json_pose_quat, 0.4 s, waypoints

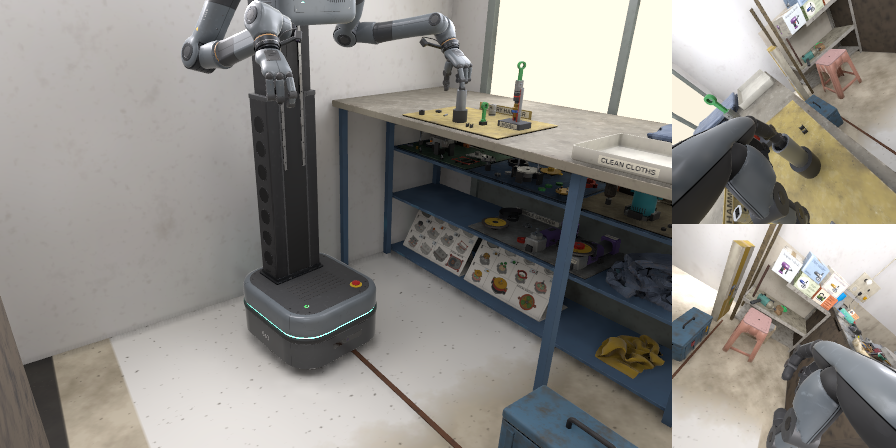R 378 -326 1017, -1 1 -100, 93 -37 -1, 22, tips 17 19 107, 26 73 109, 6 44 75, -13 40 66. L 274 473 963, 1 0 -100, -98 20 -1, 52, tips 17 0 123, 28 -93 125, 6 -44 75, -13 -40 66. Base. Camera 1404 -1010 1242, -71 58 -40, 64 77 -2
{"right": {"position": [0.378, -0.326, 1.017], "rotation": [0.004, -0.827, -0.562, 0.001], "gripper": 0.022, "thumb": [0.017, 0.019, 0.107], "index": [0.026, 0.073, 0.109], "middle": [0.006, 0.044, 0.075], "ring": [-0.013, 0.040, 0.066]}, "left": {"position": [0.274, 0.473, 0.963], "rotation": [0.004, -0.633, 0.775, -0.005], "gripper": 0.052, "thumb": [0.017, 0.000, 0.123], "index": [0.028, -0.093, 0.125], "middle": [0.006, -0.044, 0.075], "ring": [-0.013, -0.040, 0.066]}, "base": [0.000, 0.000, 0.000]}

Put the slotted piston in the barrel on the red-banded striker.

{"right": {"gripper": 0.023, "thumb": [0.017, 0.018, 0.107]}, "left": {"position": [0.284, 0.495, 0.989], "rotation": [0.002, -0.656, 0.755, -0.003], "gripper": 0.029, "thumb": [0.017, -0.016, 0.108], "index": [0.026, -0.077, 0.109], "middle": [0.006, -0.044, 0.074]}, "base": [0.000, 0.000, 0.001]}
